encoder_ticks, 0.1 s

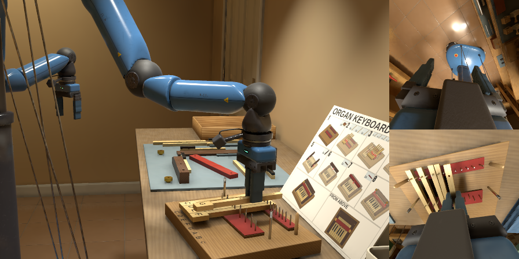R joints 87 26 66 0 -92 -54, 108 -726 943, 0 0 -100, -55 -84 0, 11. L joints 0 -13 123 0 -109 0, 345 216 985, 0 0 -100, 0 -100 0, 94. Torso joints 835. Base. Camera -739 -1146 1300, 80 56 -21, 57 -82 2
3037,2344,2804,2050,997,1438,11,2049,1897,3445,2048,802,2047,94,835,0,0,2048

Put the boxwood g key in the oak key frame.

3037,2345,2795,2050,1005,1438,0,2048,1896,3445,2048,802,2048,94,835,0,0,2048
